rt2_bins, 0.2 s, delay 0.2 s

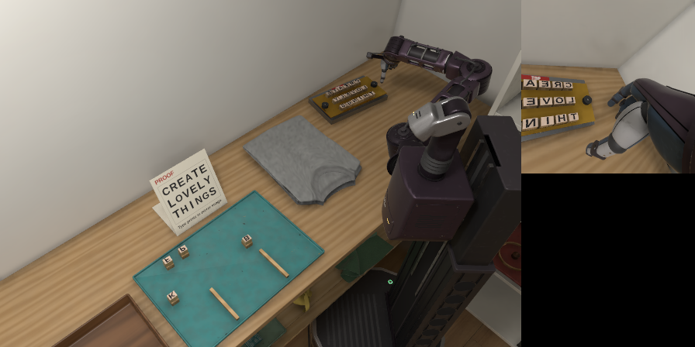R 38 -643 175, 1 0 -100, -20 -98 0, 42, tips 12 2 105, 13 76 105, 5 36 62, -8 34 55, -18 33 50. Base. Camera 450 758 1246, 1 -65 -76, -100 -3 1

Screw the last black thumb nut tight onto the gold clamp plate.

1 128 128 128 128 128 128 122 128 128 128 128 128 128 128 128 128 128 128 128 128 128 128 128 128 128
